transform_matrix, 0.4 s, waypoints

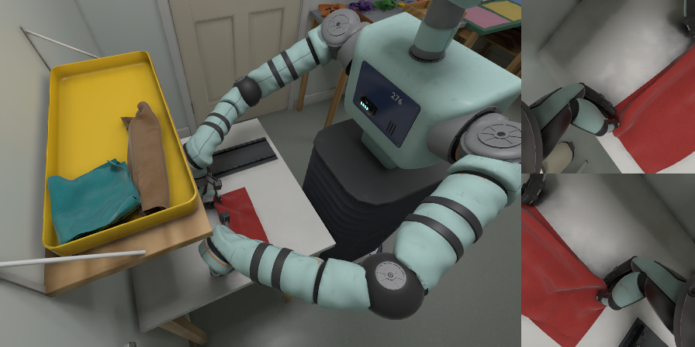R 525 -77 18, -59 7 -81, 81 4 -58, 12, tips 13 27 104, 17 52 106, 4 50 104. L 537 116 19, -59 -7 -81, -81 3 59, 10, tips 12 -27 104, 18 -48 105, 3 -51 104. Base. Camera 583 335 709, -26 -53 -80, -91 41 3
right matrix: 0.009 0.811 -0.585 0.525 0.997 0.036 0.065 -0.077 0.074 -0.584 -0.808 0.018; gripper: 0.012; thumb: 0.013 0.027 0.104; index: 0.017 0.052 0.106; middle: 0.004 0.050 0.104
left matrix: 0.014 -0.808 -0.589 0.537 -0.997 0.034 -0.069 0.116 0.076 0.588 -0.805 0.019; gripper: 0.010; thumb: 0.012 -0.027 0.104; index: 0.018 -0.048 0.105; middle: 0.003 -0.051 0.104
base: 0.000 0.000 0.000

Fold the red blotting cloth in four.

right matrix: 0.009 0.810 -0.586 0.525 0.997 0.036 0.065 -0.078 0.073 -0.585 -0.807 0.018; gripper: 0.035; thumb: 0.013 0.018 0.104; index: 0.018 0.063 0.105; middle: 0.004 0.068 0.105
left matrix: 0.014 -0.808 -0.589 0.536 -0.997 0.034 -0.070 0.116 0.076 0.588 -0.805 0.019; gripper: 0.035; thumb: 0.013 -0.018 0.105; index: 0.017 -0.065 0.105; middle: 0.003 -0.066 0.105
